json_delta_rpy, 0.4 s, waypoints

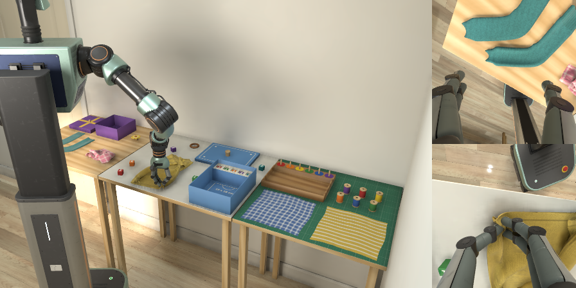R 164 -418 824, 0 0 -100, 32 95 0, 0, tips 0 -9 146, 12 3 146, -12 4 147. L 544 237 946, 0 0 -100, 0 -100 0, 126, tips 0 75 145, 12 -74 147, -12 -74 147. Base. Camera -1449 -622 1819, 90 -3 -44, -3 -100 0

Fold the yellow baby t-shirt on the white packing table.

{"right": {"position": {"x": -6.8, "y": 5.0, "z": 8.6}, "rotation": {"roll": -1.4, "pitch": 0.6, "yaw": -6.2}, "thumb": {"thumb_x": 0.0, "thumb_y": 24.8, "thumb_z": -13.8}, "index": {"index_x": 0.0, "index_y": -16.9, "index_z": -8.9}, "middle": {"middle_x": 0.0, "middle_y": -19.1, "middle_z": -10.0}}, "left": {"position": {"x": -0.1, "y": 0.3, "z": -0.2}, "rotation": {"roll": -0.1, "pitch": 0.0, "yaw": 0.0}}, "base": {"forward": 0.0, "left": -0.1, "turn_left": 0.0}}
